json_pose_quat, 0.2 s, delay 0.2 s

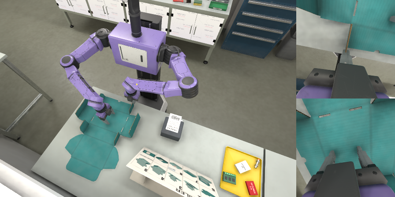R 501 -32 17, 0 18 -98, 100 4 0, 70. L 340 78 46, 0 0 -100, 3 -100 0, 0. Base. Camera 774 388 958, -47 -21 -86, -38 93 -2
{"right": {"position": [0.501, -0.032, 0.017], "rotation": [0.062, -0.692, -0.717, -0.062], "gripper": 0.070}, "left": {"position": [0.340, 0.078, 0.046], "rotation": [0.000, -1.000, -0.016, 0.001], "gripper": 0.000}, "base": [0.000, 0.000, 0.000]}

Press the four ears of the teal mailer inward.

{"right": {"position": [0.502, -0.033, 0.008], "rotation": [0.063, -0.692, -0.716, -0.063]}, "left": {"position": [0.365, 0.080, 0.074], "rotation": [0.001, -1.000, -0.016, 0.000]}}
